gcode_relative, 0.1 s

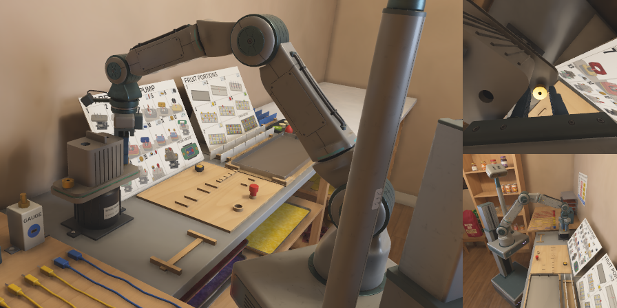R 526 364 150, 0 1 -100, 97 -22 0, 32. Base. Camera -482 594 563, 82 -44 -35, -44 -89 9

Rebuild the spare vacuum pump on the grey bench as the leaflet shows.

G91 G1 X0.4 Y0.4 Z-0.8 A0.0 B0.0 C12.4 S32.1
